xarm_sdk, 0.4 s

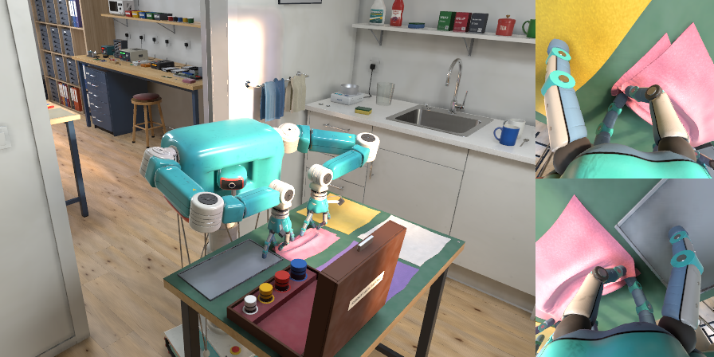R 339 31 15, 0 0 -100, -97 -23 0, 0, tips 0 -6 123, 75 0 122, 0 7 124, -75 0 121. L 300 235 13, -1 0 -100, 97 23 -1, 1, tips 0 10 122, 86 0 116, 0 -4 121, -89 0 115. Base. Camera 1352 -756 847, -74 53 -41, 58 82 2
right.set_servo_cartesian([338.6, 30.5, 14.9, 179.9, 0.0, -76.6])
right.set_gripper_position(0)
right.move_thumb(0.0, -6.0, 122.8)
right.move_index(74.9, 0.0, 121.8)
right.move_middle(0.0, 6.8, 124.1)
right.move_ring(-75.5, 0.0, 121.5)
left.set_servo_cartesian([300.3, 235.2, 13.3, -179.4, -0.1, 103.2])
left.set_gripper_position(4)
left.move_thumb(0.0, 9.6, 121.9)
left.move_index(86.0, 0.0, 116.3)
left.move_middle(0.0, -4.4, 121.5)
left.move_ring(-88.7, 0.0, 114.7)
base.move(0.0, 0.0, 0.0)

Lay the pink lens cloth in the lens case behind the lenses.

right.set_servo_cartesian([339.8, 30.3, 19.3, 179.8, -0.1, -76.7])
right.move_thumb(0.0, 2.2, 118.2)
right.move_index(75.3, 0.0, 122.4)
right.move_middle(0.0, -8.2, 115.3)
right.move_ring(-75.1, 0.0, 121.6)
left.set_servo_cartesian([301.3, 235.9, 20.0, -179.8, 0.2, 103.2])
left.set_gripper_position(0)
left.move_thumb(0.0, 3.5, 118.7)
left.move_index(76.5, 0.0, 121.6)
left.move_middle(0.0, 4.7, 116.1)
left.move_ring(-81.4, 0.0, 119.3)
base.move(0.1, 0.0, 0.0)
